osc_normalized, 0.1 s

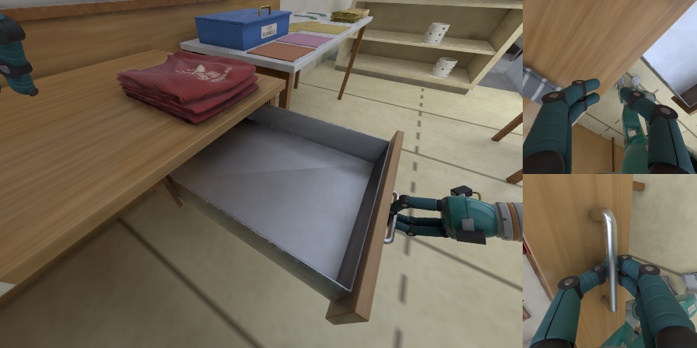R 358 -302 693, 48 64 -60, -37 -47 -80, 0, tips 0 -2 143, 12 1 144, -12 1 144. L 410 260 970, -1 -1 -100, 0 -100 1, 28, tips 0 23 146, 12 -22 147, -12 -22 147. Base. Head -5 48. Camera 187 -7 1043, 67 -6 -74, -9 -100 0

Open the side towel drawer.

[-0.009, -0.012, 0.001, 0.000, 0.000, 0.000, 1.00, 0.000, 0.000, 0.000, 0.000, 0.000, 0.000, 0.000, 0.000, 0.000, 0.000, 0.000, 0.000, 0.000, 0.000, 0.000, 0.55, 0.000, 0.000, 0.000, 0.000, 0.000, 0.000, 0.000, 0.000, 0.000, 0.000, 0.000, 0.000, 0.000, 0.000]
